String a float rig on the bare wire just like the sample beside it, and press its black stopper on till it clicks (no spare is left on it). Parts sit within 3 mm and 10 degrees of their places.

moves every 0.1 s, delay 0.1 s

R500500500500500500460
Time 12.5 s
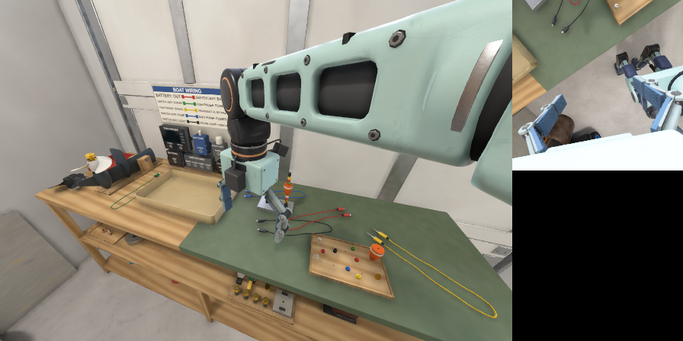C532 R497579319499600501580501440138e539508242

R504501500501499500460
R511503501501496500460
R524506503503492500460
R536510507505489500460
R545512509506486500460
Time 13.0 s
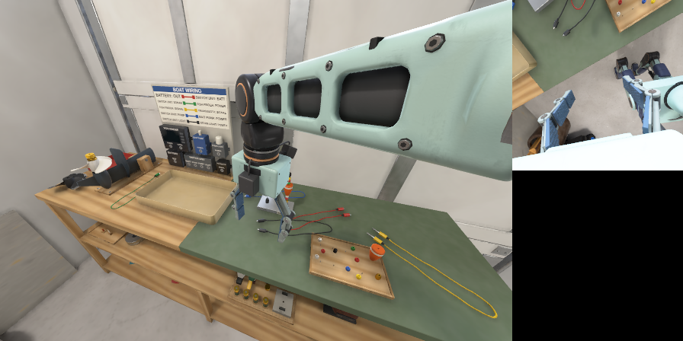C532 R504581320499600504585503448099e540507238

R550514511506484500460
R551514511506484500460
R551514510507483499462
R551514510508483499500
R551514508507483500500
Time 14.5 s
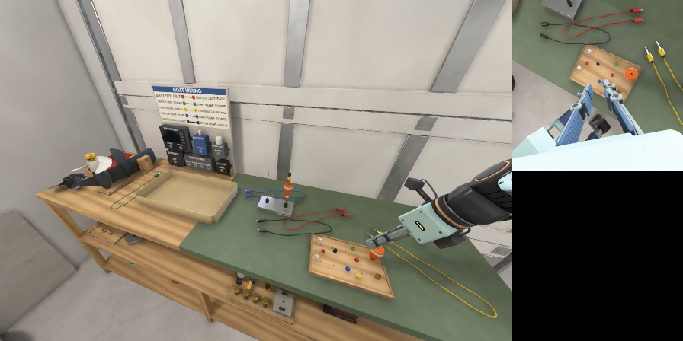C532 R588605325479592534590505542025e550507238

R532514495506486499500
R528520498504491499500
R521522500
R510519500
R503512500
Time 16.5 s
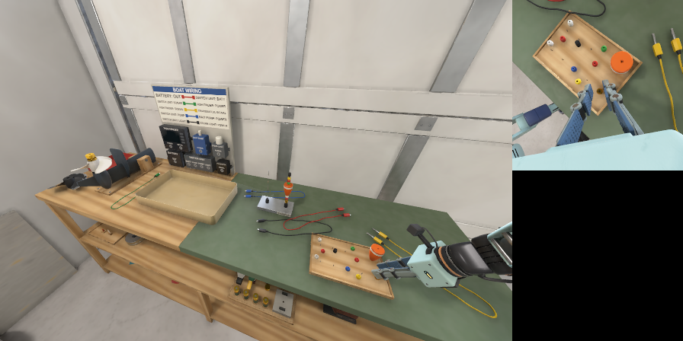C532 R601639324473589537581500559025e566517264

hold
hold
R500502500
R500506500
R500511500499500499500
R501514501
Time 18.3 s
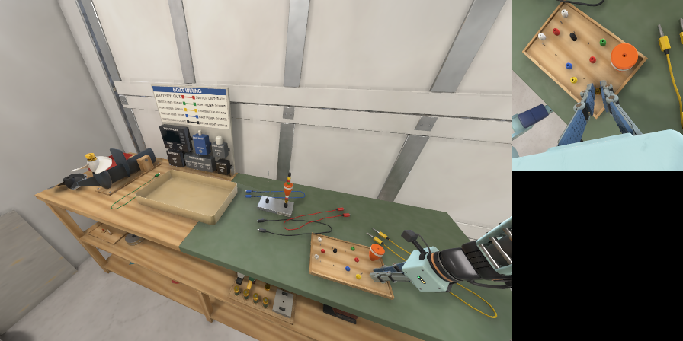C532 R601646324474589536581500558015e569519267

hold
hold
hold
R500493500
R500484501
R497471503
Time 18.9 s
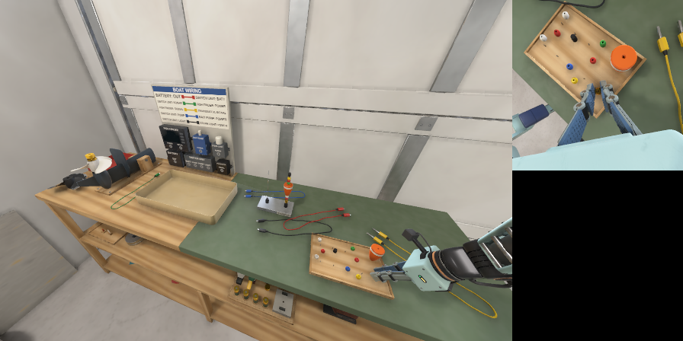C532 R601644324474589536581500558015e568518266

R492461508500501500500
R481463517500504500500
R472472525500506500500
R465477531500507500500
R463480533500507500500
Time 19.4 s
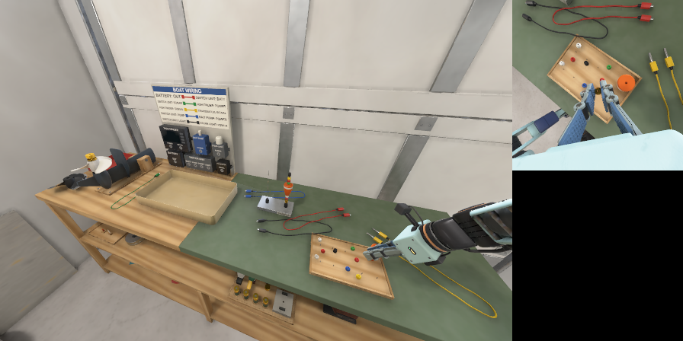C532 R589625335477590538586500552015e556511256

R462481534501507501500
R462481534501507501500
R463481533500507500500
R462481534500507500500
R462481534501507500500
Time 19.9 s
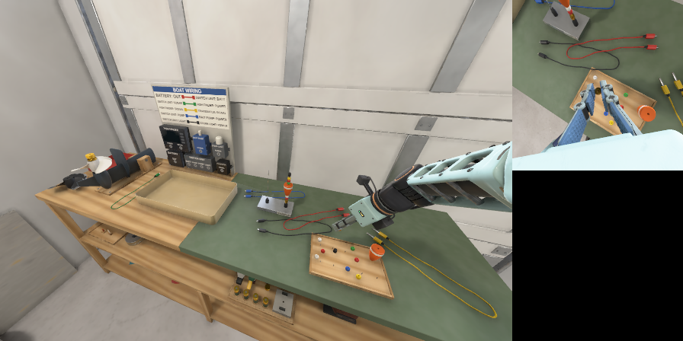C532 R570615352482590540591500541015e550510254

R463481533501507500500e485502507
R462480533501507501500
R461481533500507501500
R463481533501507500500
R462481534501507500500
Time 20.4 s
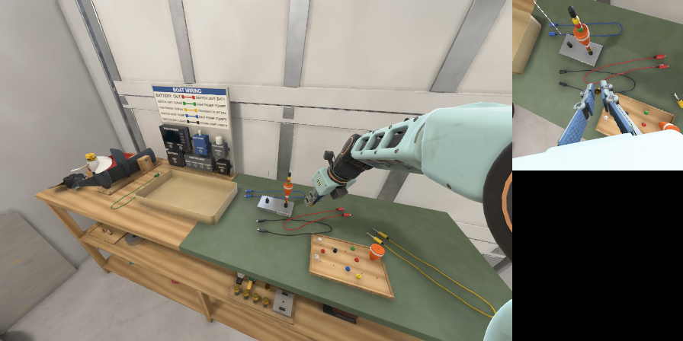C532 R549605370487590542596500529015e542512259

R462480534501507500500
R463481533501507500500
R462481534501508500500
R463481534501508500500
R465483538501507500500e476522530
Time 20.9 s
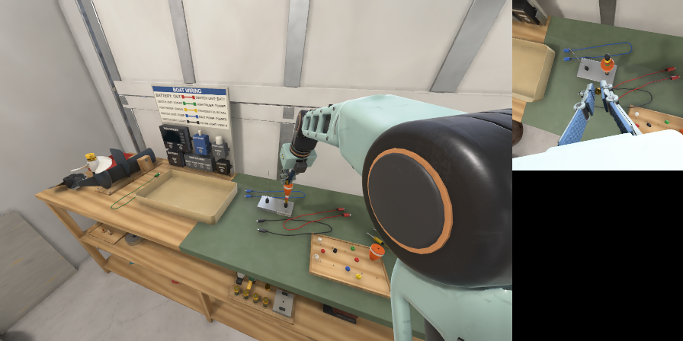C532 R528594389494590544599500515015e533517270

R469487541501506501500e477528536
R475492545501504501500e485534542
R484496544
R492500534
R497501521
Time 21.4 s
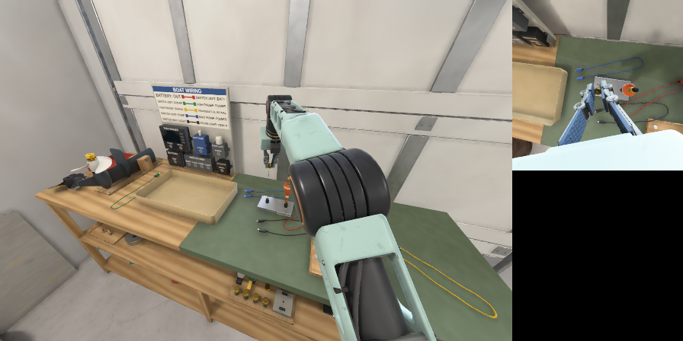C532 R514589411497590544600500507015e523534291

R499499510
hold
hold
hold
R499504498
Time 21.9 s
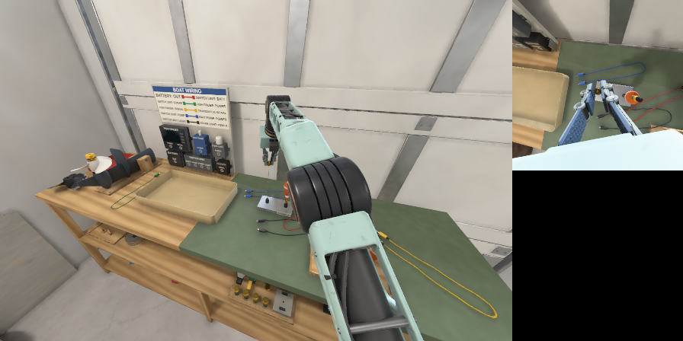C532 R514590415496589545600500507015e524540296

R500509497500500499500
R500511498
R500511498
R500510499
R500510500
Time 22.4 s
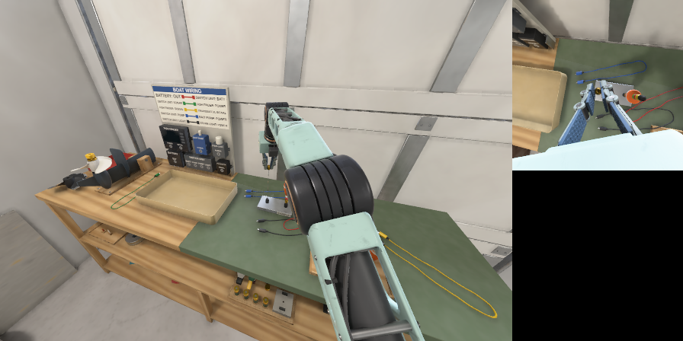C532 R514595414497589545600500507015e523538295

R500517500499500500500
R500525500
R500531500
R500535499
R500537500
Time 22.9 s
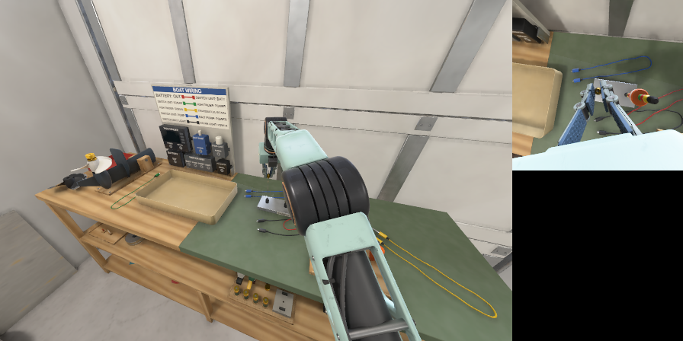C532 R514607414497590544600500507015e522539295

R500537500
R500536500
R500536500
R500534500
R501531499
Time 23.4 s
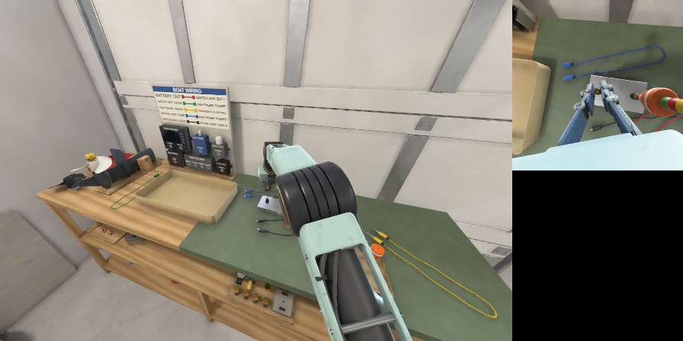C532 R514628414497590544600500507015e521542297

R501522499
R500513500
hold
hold
hold
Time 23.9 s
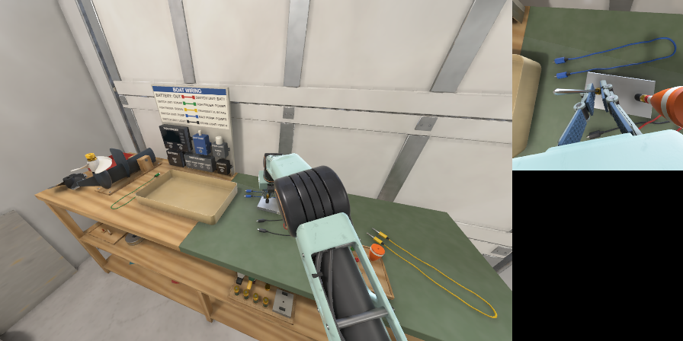C532 R514637414497590544600500507015e520545300

R500500500
R500500500500500500510
hold
hold
hold
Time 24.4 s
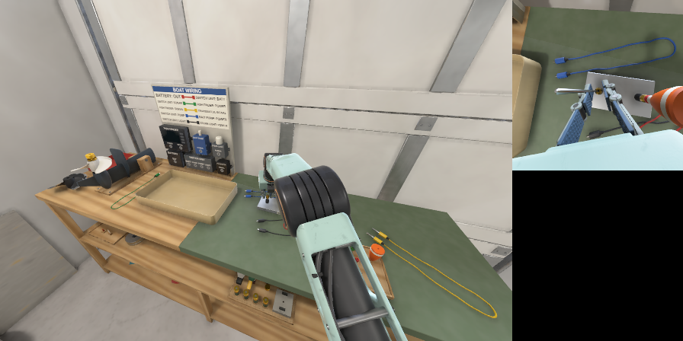C532 R514636414497590544600500507025e520545300

R500500499
R500499493
R501496484e496486488
R504492471
R508490460
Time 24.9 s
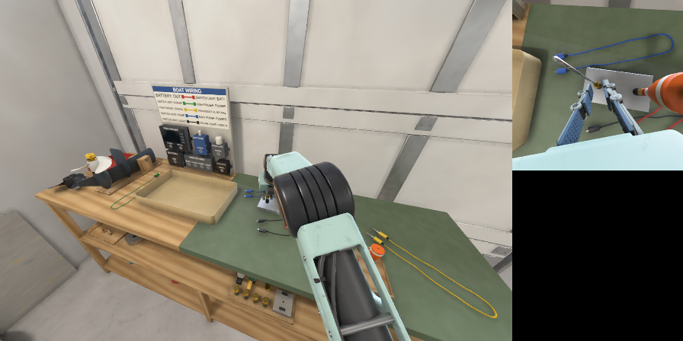C532 R515635406497590544600500507025e520539294

R517491455500501500500
R525494454500503500500
R532497457499504500500
R537499459499504500500
R539500461499504500500
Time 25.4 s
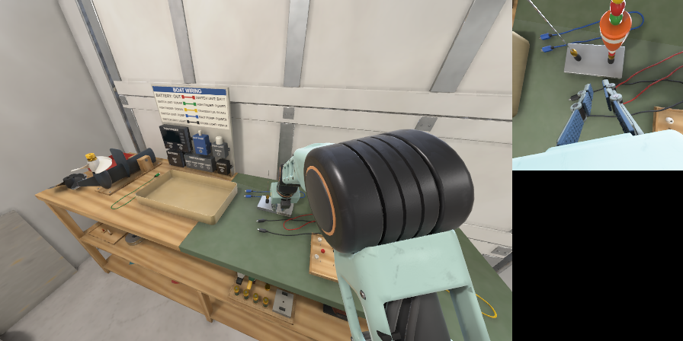C532 R527632385499589546600500503025e525524280

R539500462499504500500
R539500462499505500500
R540501462499505500500
R539501462499504500500
R538501463499504500500
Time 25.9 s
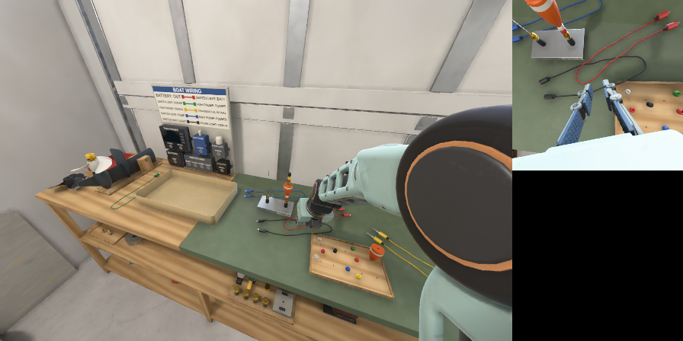C532 R549632363502589546600500495025e536515266

R534507466500504500500
R529515471500504500500
R519518482
R508516492
R502510498
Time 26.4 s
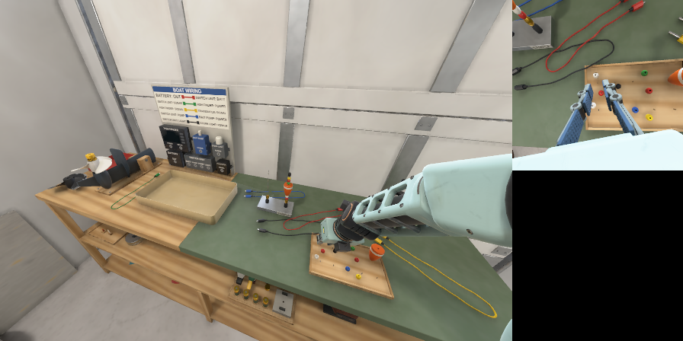C532 R563638349505589546599501489025e546512259

hold
hold
hold
R499503499499500500500
R499506499
R499511499
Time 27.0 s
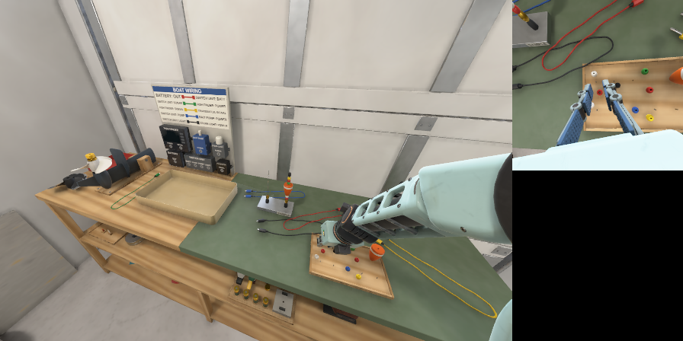C532 R563640349505589545599500489025e546512260

R500514499
R500512500
R500508500
hold
hold
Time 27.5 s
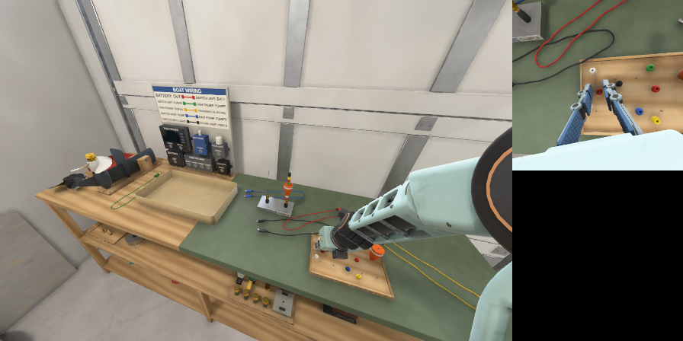C532 R563646348505589545599500489025e548514264

hold
R499500500500500499486
hold
R500500500500500500500
hold
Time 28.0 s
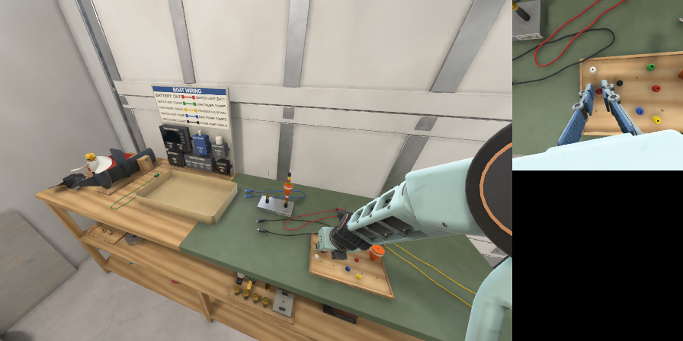C532 R563646348505589545599500489014e548514265

hold
R500500500500500500495
hold
hold
R500494500
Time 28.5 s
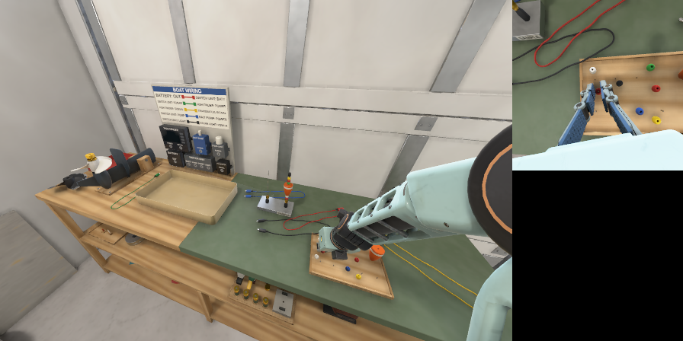C532 R563646348505589545599500489014e548514265

R500485501
R497473504
R493464508
R484463517500499500500
R476467525500497500500
